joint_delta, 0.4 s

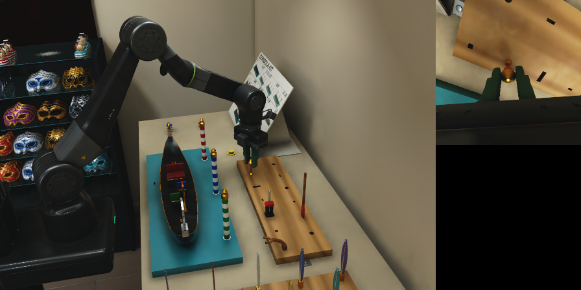R joints -19 49 71 0 60 -11, 629 126 72, 0 0 -100, 50 -87 0, 22. Torso joints 477. Base. Camera 353 -1007 805, 13 86 -50, 98 -18 -5

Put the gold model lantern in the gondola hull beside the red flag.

R501495498500507499479
